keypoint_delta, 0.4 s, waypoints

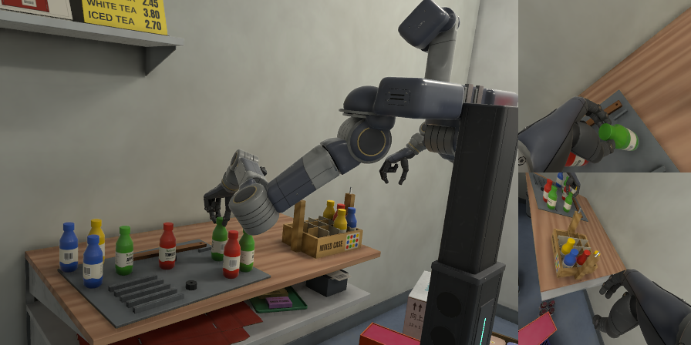R 559 315 1701, 0 100 0, -99 0 16, 38, tips 15 21 124, 24 73 125, 7 73 125, -9 40 66, -21 39 60. L -92 422 1352, 0 100 -1, 67 0 -74, 23, tips 15 -26 124, 24 -64 125, 7 -64 125, -10 -40 60, -21 -40 55. Base. Camera 564, 1 19 98, 100 -8 0

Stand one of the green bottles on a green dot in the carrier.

R500500500504500499495500500t500500500i500499500m500499500r500500499l500500499 L515451530490500511512500491t501486497i499508498m500506498r500500497l500500498 B500500500
